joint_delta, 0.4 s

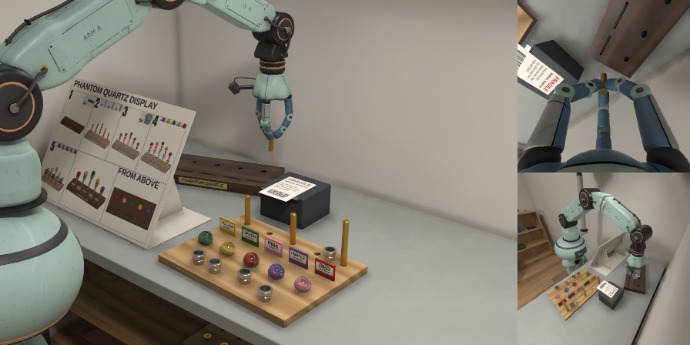R joints 5 51 59 0 62 -24, 636 -63 151, 0 -1 -100, 95 32 0, 6, tips 0 -11 146, 10 5 146, -10 6 146. Torso joints 282. Base. Camera -584 -999 683, 72 58 -38, 63 -78 1

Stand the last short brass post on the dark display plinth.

R459607355496539531494t500511494i485492491m515491490
